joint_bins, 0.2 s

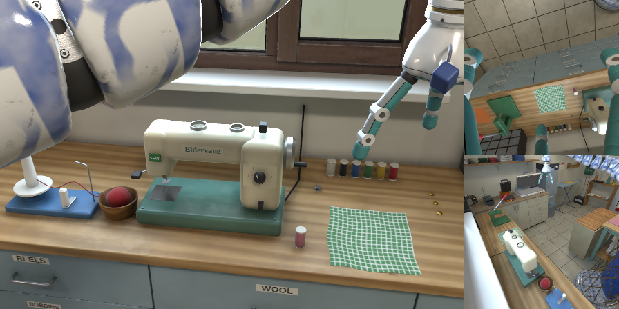R joints 78 37 -34 5 23 -39 -91, 772 -474 537, 0 0 -100, 0 100 0, 142, tips 0 -82 147, 71 41 147, -71 41 147. Torso joints 798. Camera 293 -733 796, 51 71 -48, 81 -59 -1

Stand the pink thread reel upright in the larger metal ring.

129 128 127 128 128 129 128 255 128 128 128 128 128 128 128 128 128 112
